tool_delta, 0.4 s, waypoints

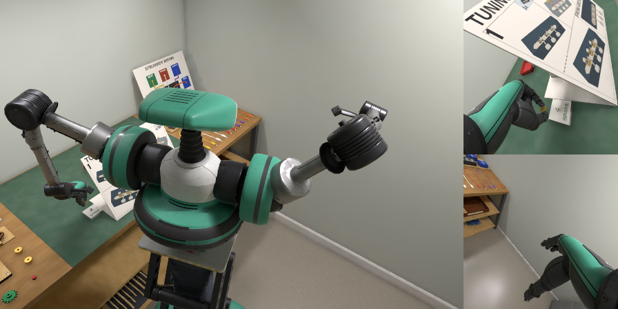R 459 674 926, 0 100 0, 29 0 96, 96, tips 15 -12 123, 21 106 124, 4 106 125, -13 107 122, -28 104 102. L -570 1017 920, -1 100 6, 6 6 -100, 3, tips 15 -35 124, 16 -60 125, 6 -45 65, -10 -40 58, -21 -41 52. Base. Camera 1092, 3 62 78, 100 -5 0

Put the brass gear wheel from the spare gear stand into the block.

R500500500 L433505443497501484497t501488496i502513496m500500498r500500500l500500500 B500500500
